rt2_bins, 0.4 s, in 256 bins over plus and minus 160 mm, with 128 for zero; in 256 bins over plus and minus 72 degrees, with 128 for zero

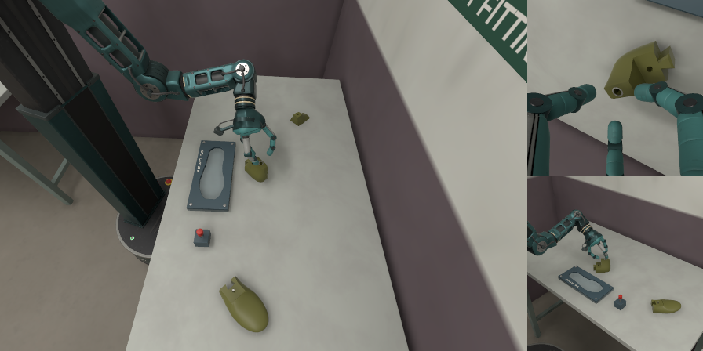R 549 30 108, 38 -21 -90, 2 98 -22, 49, tips 0 -33 152, 29 17 152, -28 16 152. Base. Camera 692 -454 724, -14 55 -82, 95 31 4

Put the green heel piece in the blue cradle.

0 128 128 117 128 128 128 169 128 128 128 128 128 128 128 128 128 128 128 128
